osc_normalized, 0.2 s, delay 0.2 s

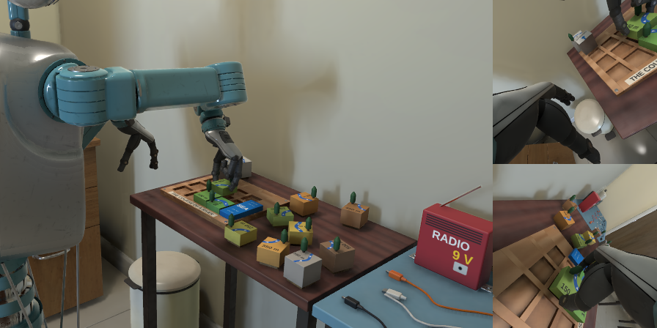R 522 -204 57, -18 3 -98, -11 -99 -1, 31, tips 14 15 125, 15 77 126, 6 45 63. L 435 44 58, -17 0 -99, -99 0 17, 96, tips 15 12 123, 21 -106 124, 4 -106 125. Base. Camera -431 -1052 559, 73 60 -33, 64 -76 5

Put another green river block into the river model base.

[0.002, -0.001, -0.031, 0.000, 0.000, 0.000, 0.69, 0.000, 0.000, 0.000, 0.000, 0.000, 0.000, 0.000, 0.000, 0.000, 0.000, 0.000, 0.000, 0.000, 0.000, 0.000, -1.00, 0.000, 0.000, 0.000, 0.000, 0.000, 0.000, 0.000, 0.000, 0.000, 0.000, 0.000, 0.000]
